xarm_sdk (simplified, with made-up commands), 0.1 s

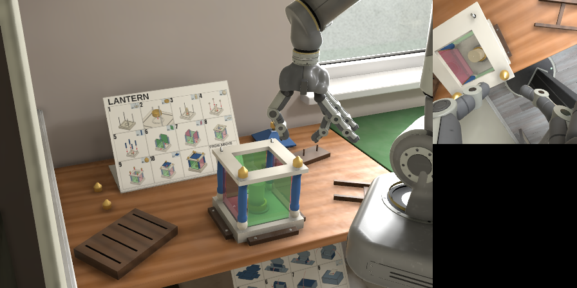R 360 -172 268, 0 0 -100, -95 -31 0, 51, tips 0 -38 176, 30 125 157, 0 37 177, -30 122 159. Base. Camera 23 922 793, 41 -80 -44, -89 -45 -1
arm.set_servo_cartesian([360.2, -171.9, 268.0, -179.9, -0.2, -72.1])
arm.set_gripper_position(286)
arm.move_thumb(0.0, -38.1, 175.6)
arm.move_index(30.3, 124.6, 157.2)
arm.move_middle(0.0, 36.6, 177.4)
arm.move_ring(-30.3, 122.0, 159.5)
base.move(0.0, 0.0, 0.0)

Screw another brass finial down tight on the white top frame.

arm.set_servo_cartesian([359.9, -172.0, 270.5, -180.1, 0.0, -72.0])
arm.set_gripper_position(289)
arm.move_thumb(0.0, -38.7, 175.5)
arm.move_index(30.3, 124.1, 157.3)
arm.move_middle(0.0, 37.3, 177.3)
arm.move_ring(-30.3, 126.1, 155.3)
